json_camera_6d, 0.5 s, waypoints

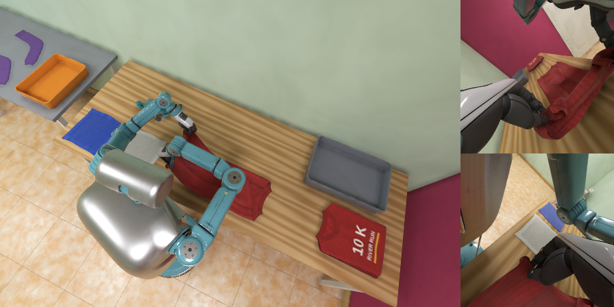R -307 43 1173, 8 50 86, -90 -34 28, 2, tips 15 35 125, 21 52 126, 3 52 125. L -220 -115 1257, 8 51 86, -90 -34 28, 0, tips 15 -37 125, 22 -51 126, 4 -52 126. Base. Camera 1296, 8 -44 -90
{"right": {"position": [-0.307, 0.043, 1.173], "rotation": [-0.434, 0.794, -0.425, -0.897, -0.339, 0.283], "gripper": 0.002, "thumb": [0.015, 0.035, 0.125], "index": [0.021, 0.052, 0.126], "middle": [0.003, 0.052, 0.125]}, "left": {"position": [-0.220, -0.115, 1.257], "rotation": [-0.438, 0.790, -0.429, -0.895, -0.342, 0.285], "gripper": 0.000, "thumb": [0.015, -0.037, 0.125], "index": [0.022, -0.051, 0.126], "middle": [0.004, -0.052, 0.126]}, "base": [0.000, 0.000, 0.000]}

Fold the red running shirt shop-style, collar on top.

{"right": {"position": [-0.314, 0.054, 1.199], "rotation": [-0.434, 0.795, -0.424, -0.898, -0.345, 0.272], "gripper": 0.000, "thumb": [0.019, 0.067, 0.111], "index": [0.019, 0.031, 0.116], "middle": [0.005, 0.042, 0.120]}, "left": {"position": [-0.226, -0.103, 1.283], "rotation": [-0.439, 0.791, -0.427, -0.896, -0.350, 0.273], "gripper": 0.000, "thumb": [0.019, -0.070, 0.110], "index": [0.019, -0.032, 0.117], "middle": [0.005, -0.042, 0.120]}, "base": [0.000, 0.000, 0.000]}
